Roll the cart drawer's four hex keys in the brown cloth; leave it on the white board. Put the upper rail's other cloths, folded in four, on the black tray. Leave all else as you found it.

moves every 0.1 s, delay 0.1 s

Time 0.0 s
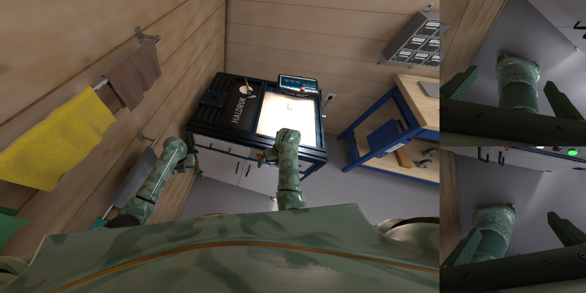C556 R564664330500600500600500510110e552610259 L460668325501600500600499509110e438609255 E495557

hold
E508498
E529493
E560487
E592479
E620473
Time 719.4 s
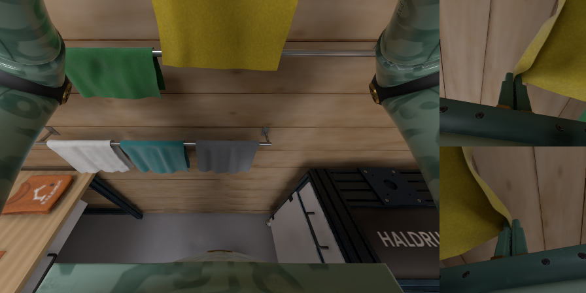C548 R526475333500486599500401486002e577525308 L476475333501486599500599514002e425525309 E500549

hold
hold
hold
hold
hold
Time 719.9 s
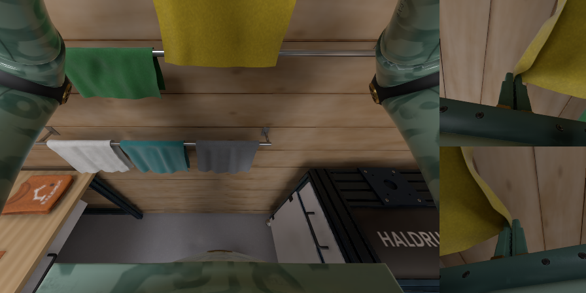C548 R526475333500486599500401486002e577525308 L476475333501486599500599514002e425525309 E500549

hold
hold
hold
hold
hold
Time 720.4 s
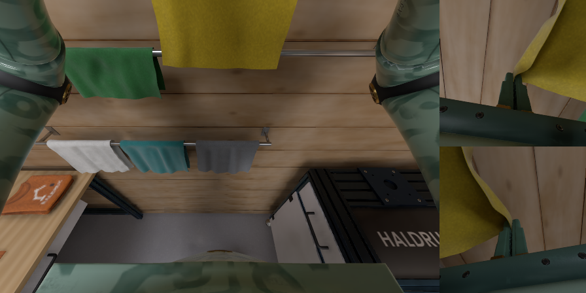C548 R526475333500486599500401486002e577525308 L476475333501486599500599514002e425525309 E500549

hold
hold
hold
hold
hold
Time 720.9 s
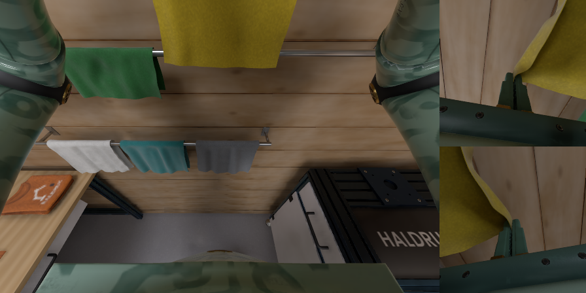C548 R526475333500486599500401486002e577525308 L476475333501486599500599514002e425525309 E500549

hold
hold
hold
hold
hold
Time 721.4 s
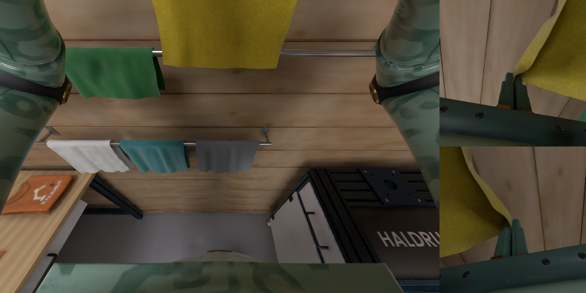C548 R526475333500486599500401486002e577525308 L476475333501486599500599514002e425525309 E500549

hold
hold
hold
hold
hold
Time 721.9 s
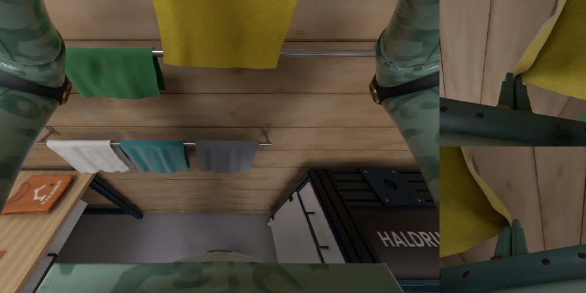C548 R526475333500486599500401486002e577525308 L476475333501486599500599514002e425525309 E500549

hold
B500500496
B501499483
B501498466
B501497453
B501496448
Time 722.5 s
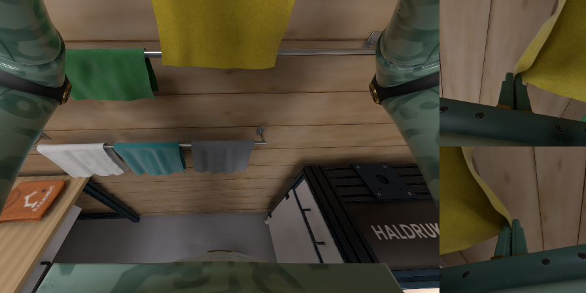C548 R526475333500486599499401486002e578525308 L476475333501486599500599514002e426525309 E500549

B501497451
B501498463
B501499481
hold
B500500498
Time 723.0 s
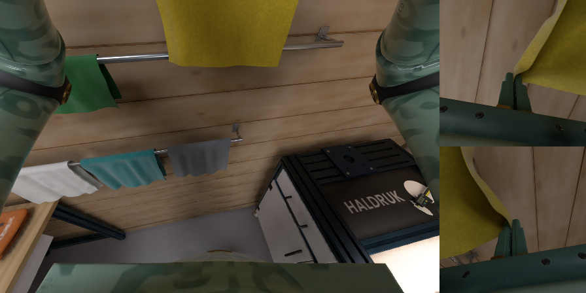C548 R526475332500486599500401486002e577525308 L476475333501486599500599514002e425525309 E500549

B500499497
B500499496
B500500494
B500500493
B500499492
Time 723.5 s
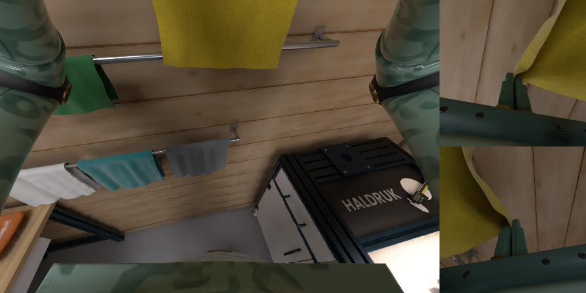C548 R526475333500486599500401486002e577525308 L476475333501486599500599514002e425525309 E500549

B500499490
B501500488
B501499487
B500499486
B500499486
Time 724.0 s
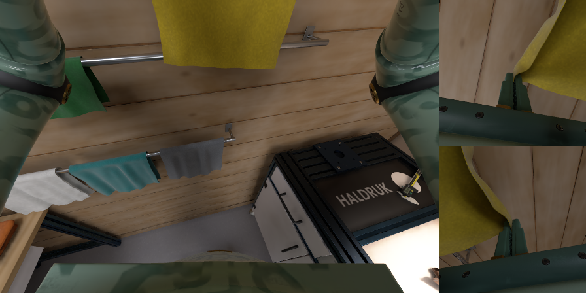C548 R526475333500486599500401486002e577525308 L476475333501486599500599514002e425525309 E500549

B500499485
B501499484
B501499483
B500499483
B500499483
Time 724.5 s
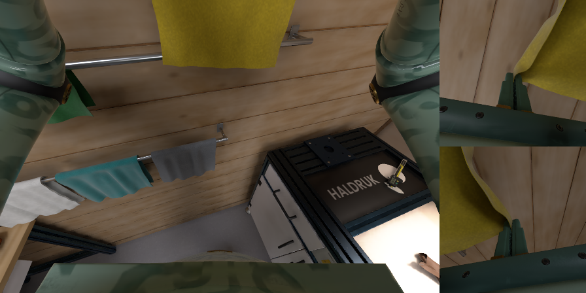C548 R526475333500486599500401486002e577525308 L476475333501486599500599514002e425525309 E500549

B501499483
B501499483
B500499483
B500499483
B501499483
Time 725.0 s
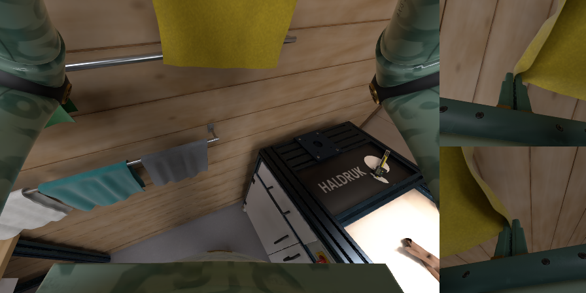C548 R526475333500486599500401486002e578525308 L476475333501486599500599514002e426525309 E500549

B501499484
B500499485
B500499485
B500499486
B500499487
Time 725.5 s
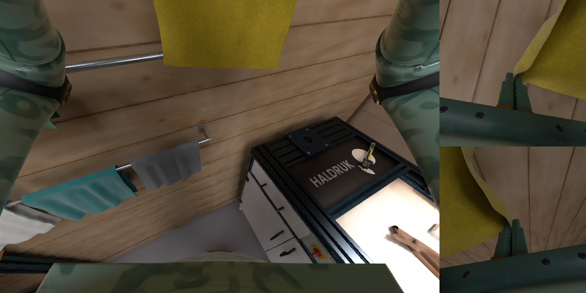C548 R526475333500486599500401486002e577525308 L476475333501486599500599514002e425525309 E500549

B501499488
B501499490
B500499491
B500500492
B500500493
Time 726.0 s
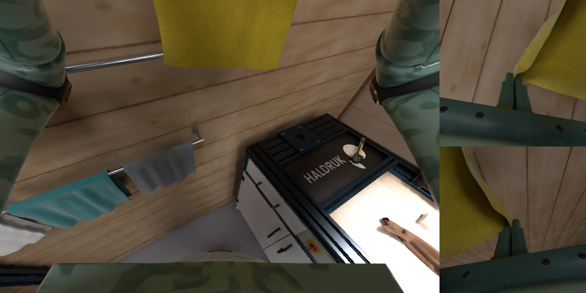C548 R526475333500486599500401486002e577525308 L476475333501486599500599514002e425525308 E500549

B500500495
B500500497
B500500498
hold
hold
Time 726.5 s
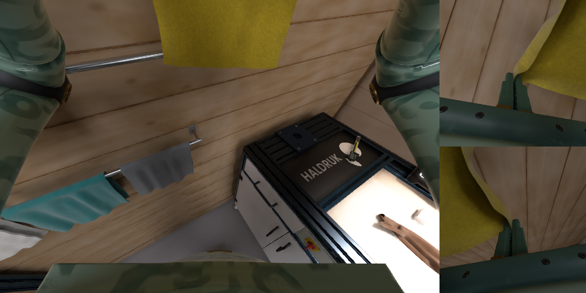C548 R526475333500486599500401486002e577525308 L476475333501486599500599514002e425525309 E500549

hold
hold
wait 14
B499499495
B497496485
B495492472
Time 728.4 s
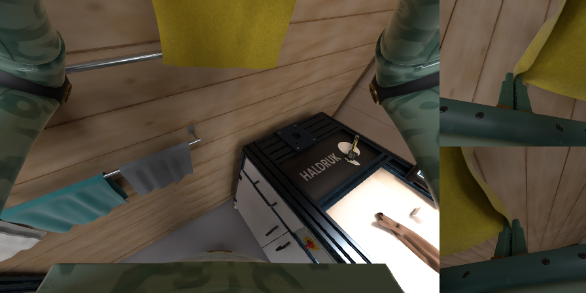C548 R526475333500486599500401486002e577525309 L476475333501486599500599514002e425525308 E500549

B493488458
B491485447
B489483439
B488481432
B487480428
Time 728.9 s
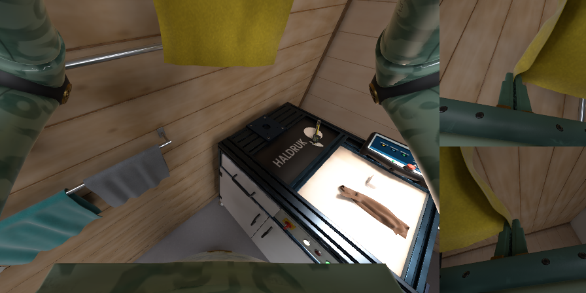C548 R526475333500486599500401486002e574525310 L476475333501486599500599514002e422525307 E500549

B486480427
B487480429
B488481433
B489484440
B491486450
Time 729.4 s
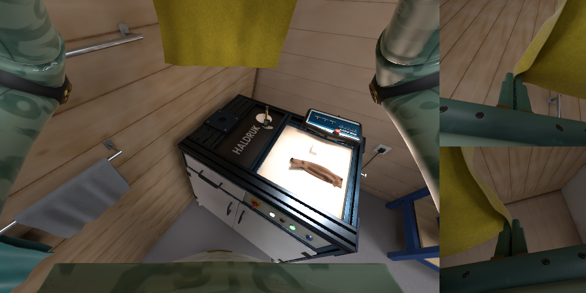C548 R526475333500486599500401486002e577525308 L476475333501486599500599514002e425525309 E500549

B493489462
B496493475
B498497488
B501500494
B505501490
